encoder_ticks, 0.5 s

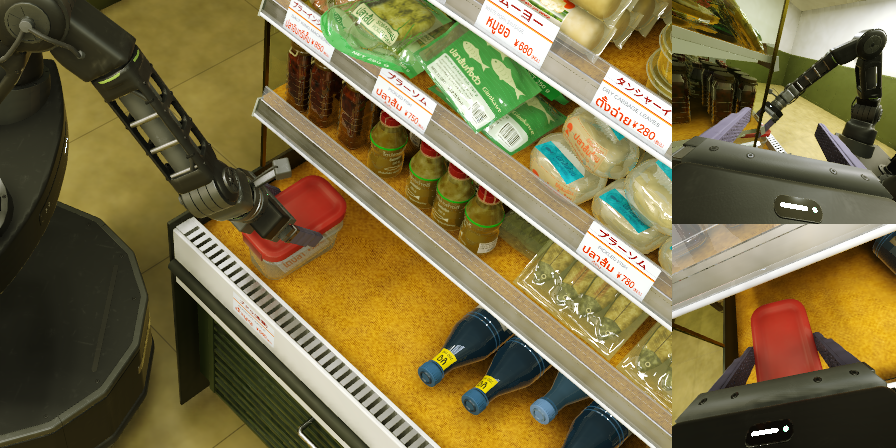R joints -46 41 -52 120 94 39 62, 563 -62 107, 45 49 -74, 66 -74 -9, 97. L joints -86 -45 -97 105 19 76 80, 439 220 335, 11 -99 -11, -99 -11 5, 110. Torso joints 312. Camera 568 -1169 1392, 4 65 -76, 100 3 8
1530,2515,1453,3412,3119,2488,2753,97,1071,1530,944,3238,2261,2911,2961,110,312

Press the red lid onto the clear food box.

1564,2552,1484,3404,3175,2493,2701,91,1071,1530,944,3238,2261,2911,2961,110,312
